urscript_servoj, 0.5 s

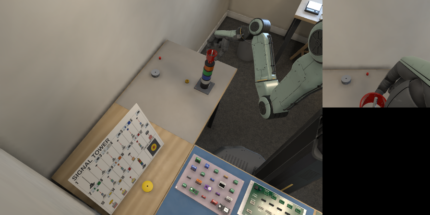R joints 53 1 123 33 -93 -2, 454 -244 276, 22 37 -90, 86 -51 0, 30, tips 19 22 148, 19 88 150, 8 53 76, -13 51 68. Torso joints 789. Base. Camera 264 647 1178, 25 -46 -85, -88 -47 -1
servoj([0.9273, 0.0203, 2.1480, 0.5741, -1.6244, -0.0411])
rq_move(189)
set_thumb([0.019, 0.022, 0.148])
set_index([0.019, 0.088, 0.150])
set_middle([0.008, 0.053, 0.076])
set_ring([-0.013, 0.051, 0.068])
set_torso([0.789])
set_base([0.000, 0.000, 0.0000])

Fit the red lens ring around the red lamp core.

servoj([0.9261, -0.0177, 2.0818, 0.5711, -1.5316, -0.0968])
rq_move(222)
set_thumb([0.021, 0.033, 0.147])
set_index([0.021, 0.078, 0.148])
set_ring([-0.013, 0.051, 0.067])
set_base([0.000, 0.000, 0.0001])
